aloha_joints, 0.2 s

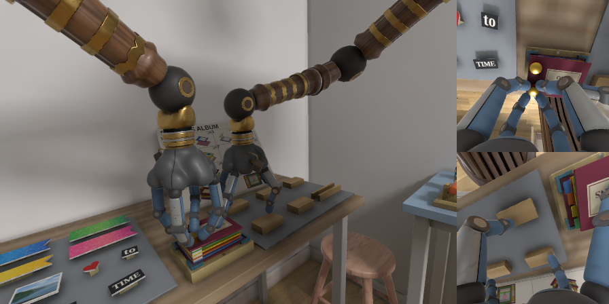R joints -9 58 -101 86 57 -80 61, 410 255 856, 3 -3 -100, 76 64 0, 105, tips 0 -63 179, 153 0 150, 0 62 179, -146 0 158. L joints 94 87 -145 133 43 -56 -147, 279 436 887, -1 0 -100, 92 -38 0, 22, tips 0 21 177, 20 1 177, 0 -21 178, -22 0 178. Torso joints 510. Base. Camera -126 466 1125, 94 -29 -19, -31 -95 -8
[1.647, 1.512, -2.538, 2.324, 0.756, -0.977, -2.565, 0.12, 0.000, 0.021, 0.177, 0.020, 0.001, 0.177, 0.000, -0.021, 0.178, -0.022, 0.000, 0.178, -0.165, 1.009, -1.755, 1.493, 0.989, -1.405, 1.072, 0.54, 0.000, -0.063, 0.179, 0.153, 0.000, 0.150, 0.000, 0.062, 0.179, -0.146, 0.000, 0.158, 0.510, 0.000, 0.000, 0.000]

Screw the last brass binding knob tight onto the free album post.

[1.788, 1.421, -2.458, 2.340, 0.773, -1.107, -2.254, 0.14, 0.000, 0.023, 0.178, 0.023, 0.001, 0.178, 0.000, -0.023, 0.178, -0.024, 0.000, 0.178, -0.172, 1.012, -1.756, 1.491, 0.988, -1.414, 1.079, 0.54, 0.000, -0.063, 0.179, 0.156, 0.000, 0.146, 0.000, 0.062, 0.179, -0.145, 0.000, 0.158, 0.508, 0.000, 0.000, 0.000]
